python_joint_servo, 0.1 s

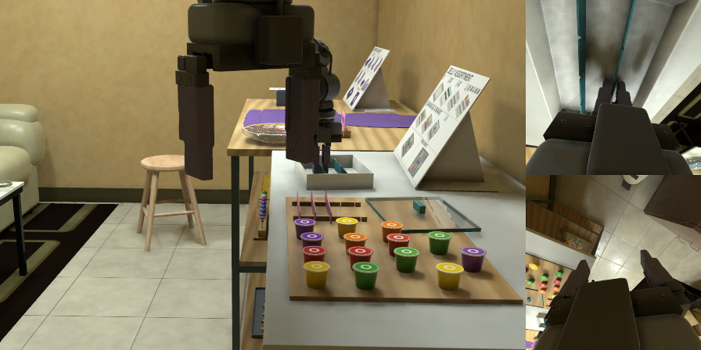R joints 82 25 -107 64 -69 2 131, 578 -213 278, 0 0 -100, 0 -100 0, 94. L joints -48 5 55 67 -47 -28 -47, -155 529 22, 0 0 -100, -53 -85 0, 14. Torso joints 680. Base. Camera 1000 -517 389, -78 58 -24, 60 80 1
right.servo_j([1.428, 0.428, -1.865, 1.125, -1.196, 0.032, 2.293])
right.gripper.move(0.094)
left.servo_j([-0.839, 0.093, 0.960, 1.172, -0.815, -0.483, -0.821])
left.gripper.move(0.014)
torso.move(0.680)
base.move(0.000, 0.000, 0.000)

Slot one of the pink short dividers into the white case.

right.servo_j([1.427, 0.429, -1.865, 1.127, -1.196, 0.032, 2.294])
left.servo_j([-0.867, 0.078, 0.975, 1.232, -0.848, -0.499, -0.787])
